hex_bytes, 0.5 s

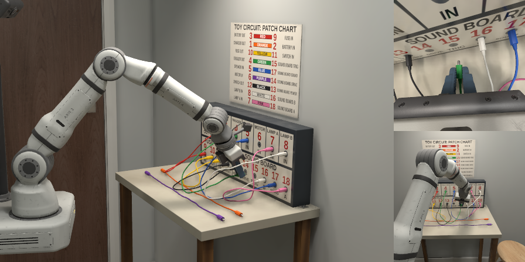R 149 520 1826, 39 86 33, 40 16 -90, 12. Base. Camera 592, 0 20 98, 100 -1 0

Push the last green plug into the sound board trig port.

89B7C590087C7DD75EFFC800800800
